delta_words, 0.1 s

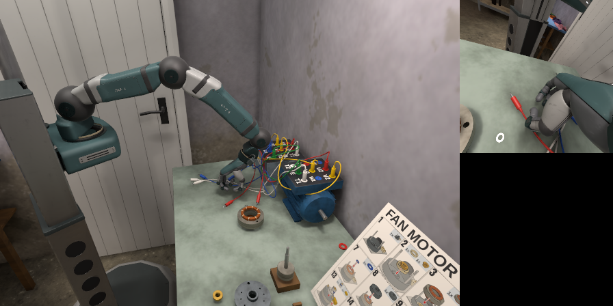R -15 626 819, 2 96 -26, -93 12 34, 8, tips 18 30 106, 18 64 108, 7 43 75. Base. Camera 657, -2 49 87, 100 3 0

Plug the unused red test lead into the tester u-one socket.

R left 2 down 3 near 2 tipleft 1 close 1t500500500i500500500m500500500 B500500500
